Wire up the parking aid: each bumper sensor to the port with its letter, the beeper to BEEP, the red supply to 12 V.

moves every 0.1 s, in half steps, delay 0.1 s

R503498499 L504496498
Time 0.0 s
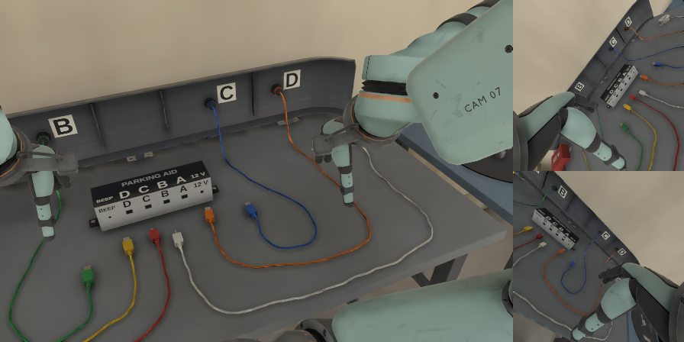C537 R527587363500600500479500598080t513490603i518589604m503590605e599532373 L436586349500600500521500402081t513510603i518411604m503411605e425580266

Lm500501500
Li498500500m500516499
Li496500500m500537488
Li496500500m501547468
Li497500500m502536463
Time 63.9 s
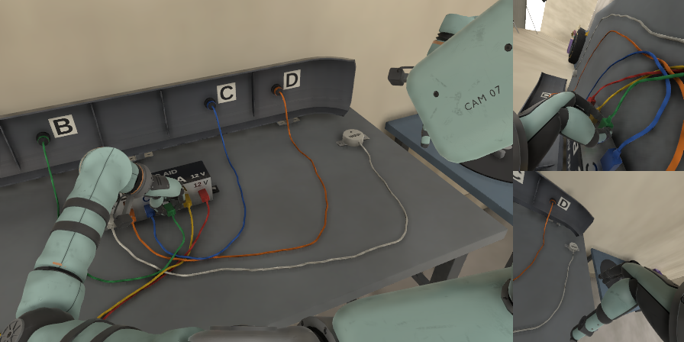C537 R573591402500600500535500594080t513490603i518589604m503590605e639538373 L453643410487594531411502455005t516473604i515448605m505462553e434615318

hold
hold
hold
L502496497500504500500t499485495i501517493
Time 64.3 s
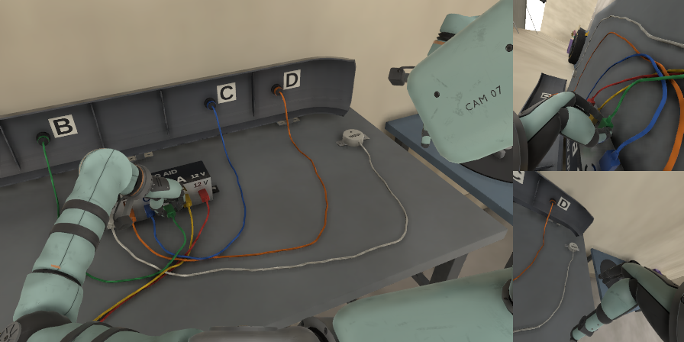C537 R573591401500600500535500594080t513490603i518589604m503590605e639538373 L454643409487594531411502455005t516473604i515448605m505462553e434615317

L502496497502508501500
L501496498504510500500
L503498499503512499500
L503498499503512499500
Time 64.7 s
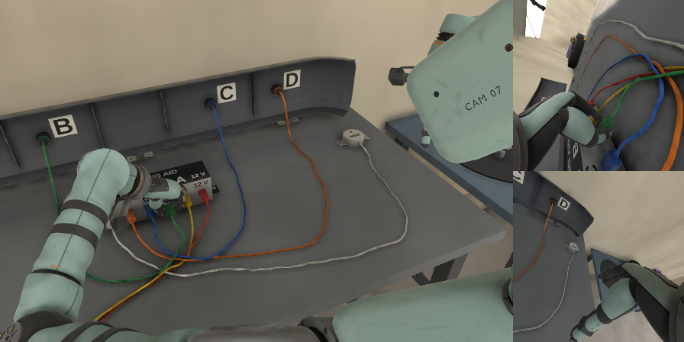C537 R573591401500600500535500594080t513490603i518589604m503590605e639538373 L454643409489594533408503461005t514473604i513448605m505462553e434616317

L501496498503508499500
L501496498502504501500
hold
hold
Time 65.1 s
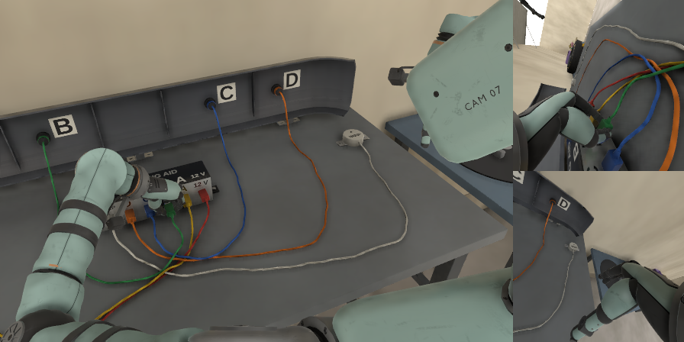C537 R573591401500600500535500594080t513490603i518589604m503590605e639538373 L454643410491593535406503466005t514473604i513448605m505462553e435616318

L503498499496500502500
L502498501492500505500
L501496503
L501496503
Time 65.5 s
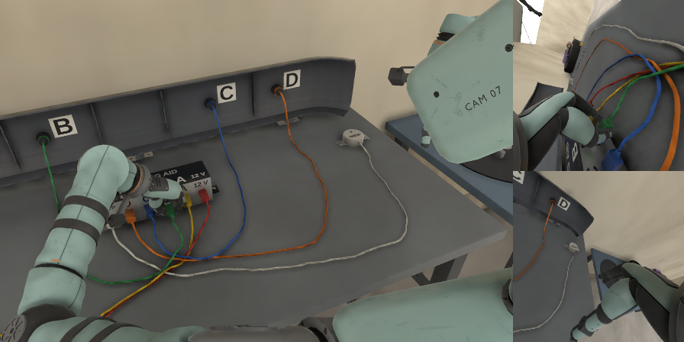C537 R573591401500600500535500594080t513490603i518589604m503590605e639538373 L454644410489594532406500466005t514473604i513448605m505462553e435615319

L500496504
L500496504
L500498504
L500496504
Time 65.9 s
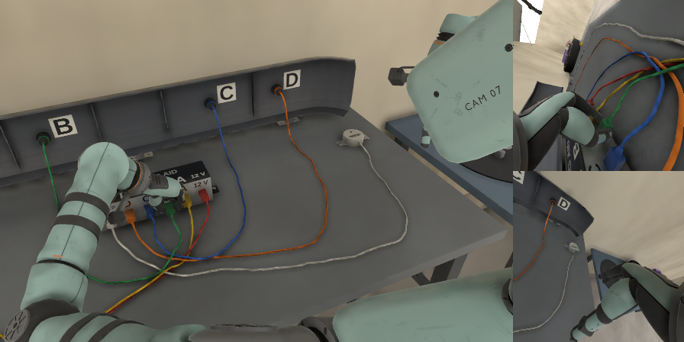C537 R573591401500600500535500594080t513490603i518589604m503590605e639538373 L453644411489594532406500466005t514473604i513448605m505462553e435615320

hold
hold
hold
L498498503t500474489i504525488
L496498507t502465481i507533480
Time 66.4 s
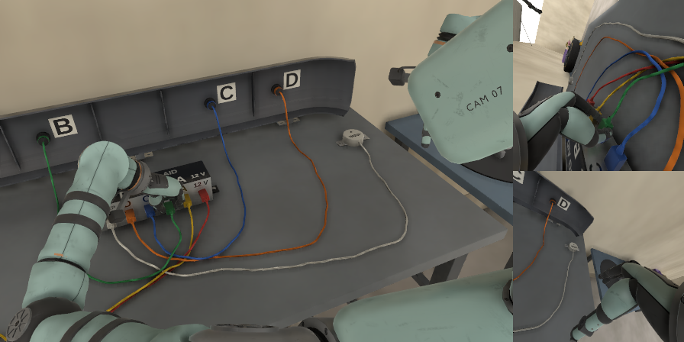C537 R573591401500600500535500594080t513490603i518589604m503590605e639538373 L453643412489594532406500466005t515473604i513448605m505462553e436615321

L496498507
L496498507i507534479
L493498508
L492498509
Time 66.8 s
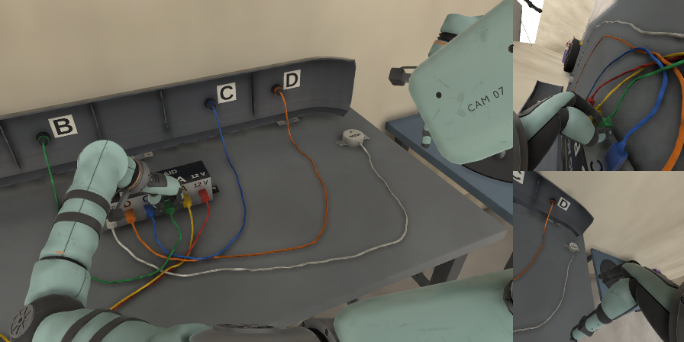C537 R573591401500600500535500594080t513490603i518589604m503590605e639538373 L453644413489594532406500466004t515472604i513448605m505462553e436614323

L491500511
L491500511
hold
hold
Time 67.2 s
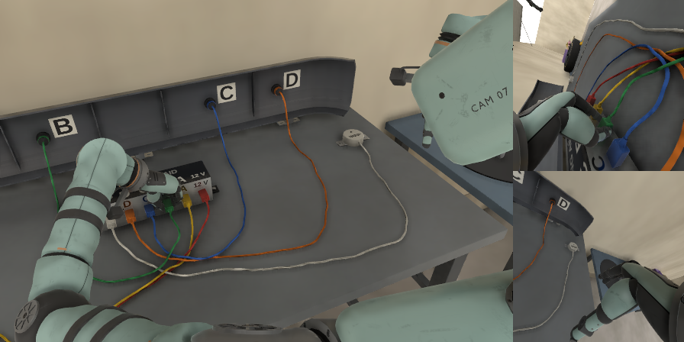C537 R573591401500600500535500594080t513490603i518589604m503590605e639538373 L452644414489594532406500466004t516472604i513448605m505462553e437614324

hold
L498498503t500469484i507533481
L503496499t498476489i505527487
L504496498t496482493i503520492
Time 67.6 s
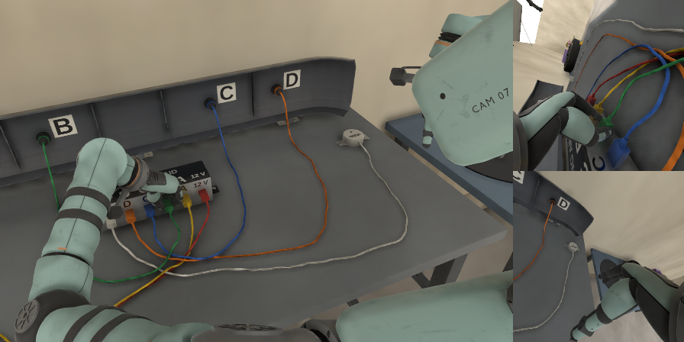C537 R573591401500600500535500594080t513490603i518589604m503590605e639539373 L452644414489594532406500466004t515472604i513448605m505462553e437614324

L504496498t497487496i502514495
Lt500495499i501505499
Lt501500500i500499500
Lt501500500
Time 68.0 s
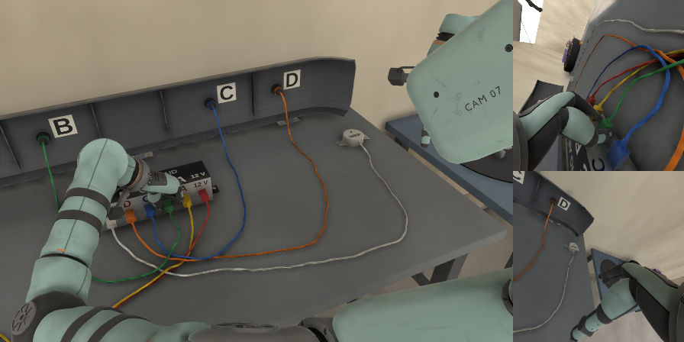C537 R573591401500600500535500594080t513490603i518589604m503590605e639538373 L452644414489594532406500466006t514474604i513448605m505462553e436614323

L500494500t501500499i500498499
Lt501501499i500498500
Lt500502499i500497500
hold
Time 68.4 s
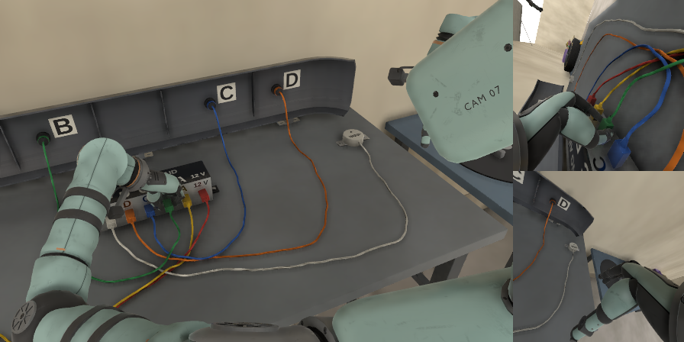C537 R573591401500600500535500594080t513490603i518589604m503590605e639538373 L452643414489594532406500466010t516476604i513445605m505462553e436614323

Li500499500
Lt499502500m500501504
Lt498502501m500500505
L504488498t498505501i500496500m500500506
L505472496m500500505
